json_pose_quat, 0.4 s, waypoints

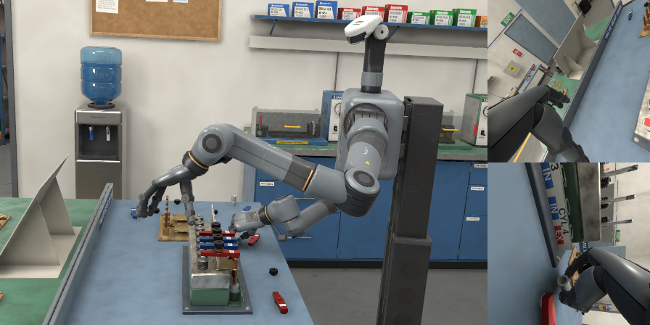R 441 -3 28, 34 -61 -72, 92 36 13, 8, tips 17 30 123, 25 63 125, 6 44 70, -13 41 62. L 542 540 269, 5 16 -99, -96 26 -1, 96, tips 17 13 122, 29 -106 123, 6 -107 125, -18 -107 121. Base. Camera 222 1826 719, 11 -97 -23, -99 -13 5
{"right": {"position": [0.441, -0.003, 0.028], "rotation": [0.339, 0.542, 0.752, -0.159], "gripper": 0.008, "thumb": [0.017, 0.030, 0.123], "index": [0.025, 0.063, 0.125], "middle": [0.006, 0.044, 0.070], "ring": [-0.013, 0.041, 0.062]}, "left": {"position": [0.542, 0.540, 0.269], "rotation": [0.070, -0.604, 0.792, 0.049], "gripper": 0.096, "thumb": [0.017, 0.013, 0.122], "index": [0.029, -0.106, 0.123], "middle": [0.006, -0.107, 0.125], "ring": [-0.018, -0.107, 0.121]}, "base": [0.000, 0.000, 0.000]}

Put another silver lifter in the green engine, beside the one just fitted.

{"right": {"position": [0.445, -0.008, 0.045], "rotation": [0.267, 0.535, 0.789, -0.139], "gripper": 0.000, "thumb": [0.018, 0.035, 0.122], "index": [0.025, 0.058, 0.123], "middle": [0.006, 0.044, 0.067], "ring": [-0.013, 0.042, 0.060]}}
